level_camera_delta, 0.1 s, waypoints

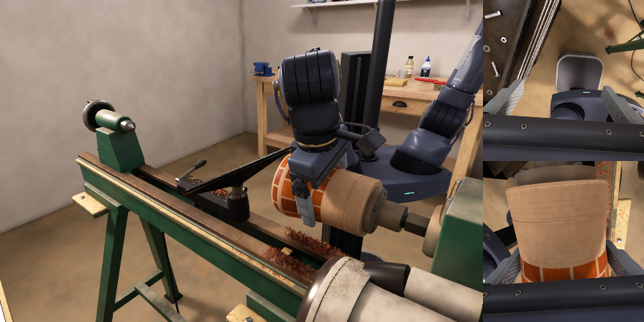R 136 291 472, 21 95 21, -63 30 -72, 108. L 665 180 683, 0 100 0, -100 0 -6, 110. Camera 1384, -2 42 91, 100 4 0

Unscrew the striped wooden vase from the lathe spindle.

R490503506468501531490 L499500501500500500500
